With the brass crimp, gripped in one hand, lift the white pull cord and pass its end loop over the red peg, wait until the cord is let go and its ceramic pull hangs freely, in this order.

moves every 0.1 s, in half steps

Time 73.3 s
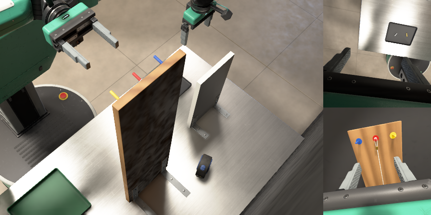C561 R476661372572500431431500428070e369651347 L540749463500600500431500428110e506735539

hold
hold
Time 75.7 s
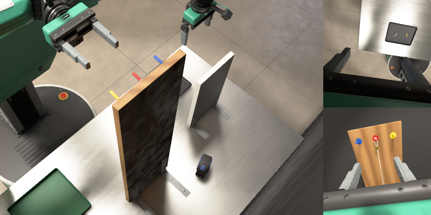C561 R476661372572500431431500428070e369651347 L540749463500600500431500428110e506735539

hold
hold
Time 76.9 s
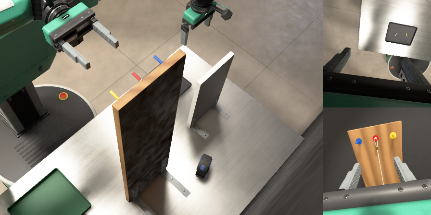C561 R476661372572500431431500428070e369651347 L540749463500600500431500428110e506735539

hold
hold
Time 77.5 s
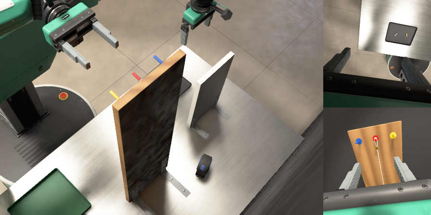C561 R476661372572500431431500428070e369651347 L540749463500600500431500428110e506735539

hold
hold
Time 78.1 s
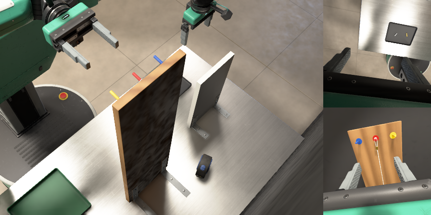C561 R476661372572500431431500428070e369651347 L540749463500600500431500428110e506735539

hold
hold
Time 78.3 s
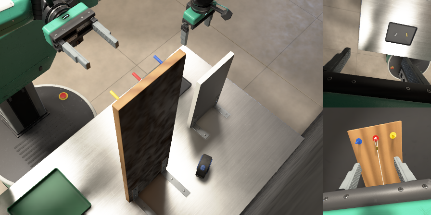C561 R476661372572500431431500428070e369651347 L540749463500600500431500428110e506735539

hold
hold
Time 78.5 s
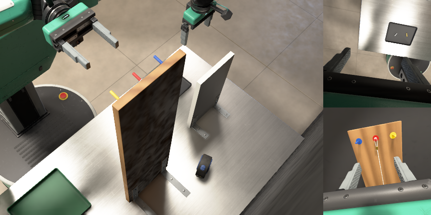C561 R476661372572500431431500428070e369651347 L540749463500600500431500428110e506735539

hold
hold
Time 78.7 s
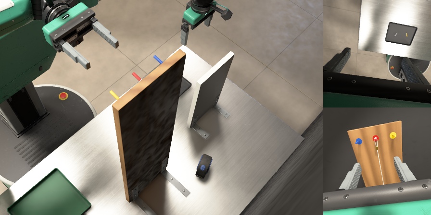C561 R476661372572500431431500428070e369651347 L540749463500600500431500428110e506735539

hold
hold
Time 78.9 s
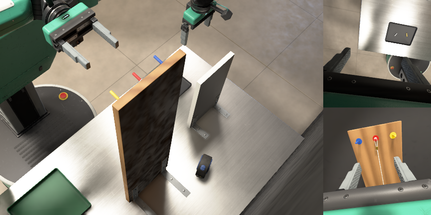C561 R476661372572500431431500428070e369651347 L540749463500600500431500428110e506735539

hold
hold
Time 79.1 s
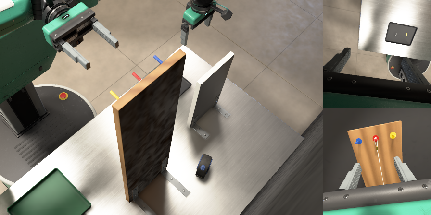C561 R476661372572500431431500428070e369651347 L540749463500600500431500428110e506735539

hold
hold
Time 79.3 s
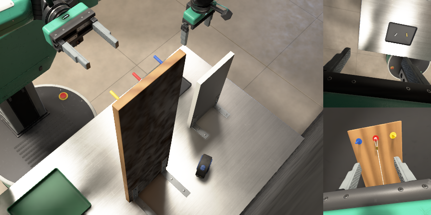C561 R476661372572500431431500428070e369651347 L540749463500600500431500428110e506735539

hold
hold
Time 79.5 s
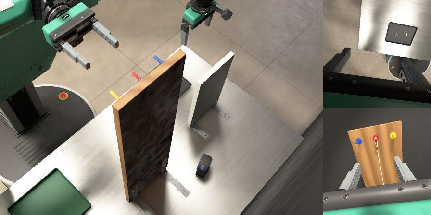C561 R476661372572500431431500428070e369651347 L540749463500600500431500428110e506735539

hold
hold
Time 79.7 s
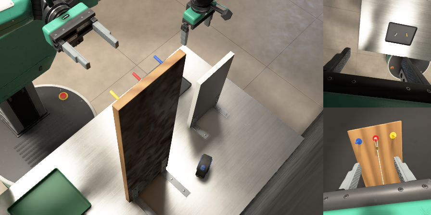C561 R476661372572500431431500428070e369651347 L540749463500600500431500428110e506735539

hold
hold
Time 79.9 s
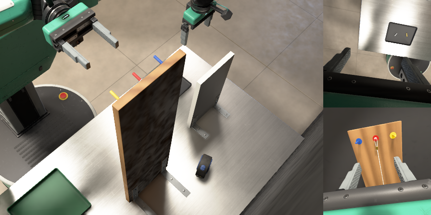C561 R476661372572500431431500428070e369651347 L540749463500600500431500428110e506735539

hold
hold
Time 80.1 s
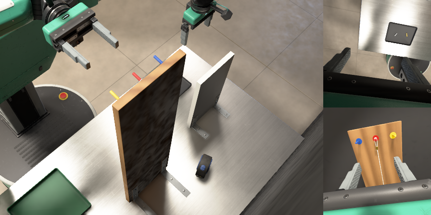C561 R476661372572500431431500428070e369651347 L540749463500600500431500428110e506735539

hold
hold
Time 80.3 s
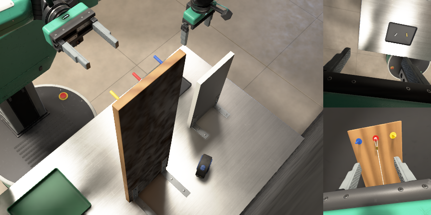C561 R476661372572500431431500428070e369651347 L540749463500600500431500428110e506735539

hold
hold
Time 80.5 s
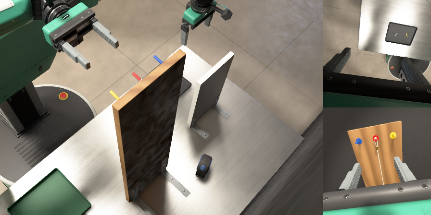C561 R476661372572500431431500428070e369651347 L540749463500600500431500428110e506735539

hold
hold
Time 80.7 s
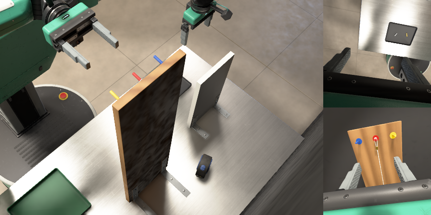C561 R476661372572500431431500428070e369651347 L540749463500600500431500428110e506735539

hold
hold
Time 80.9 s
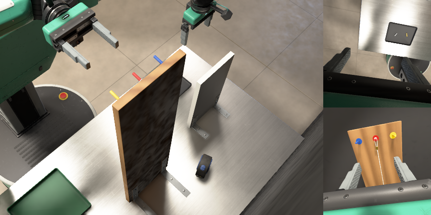C561 R476661372572500431431500428070e369651347 L540749463500600500431500428110e506735539

hold
hold
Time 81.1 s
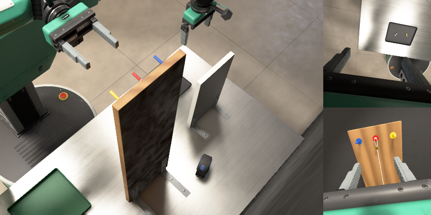C561 R476661372572500431431500428070e369651347 L540749463500600500431500428110e506735539

hold
hold
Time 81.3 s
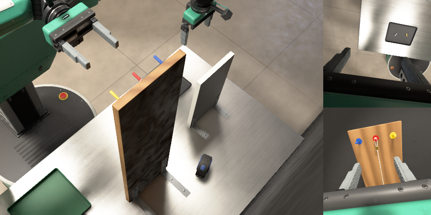C561 R476661372572500431431500428070e369651347 L540749463500600500431500428110e506735539

done
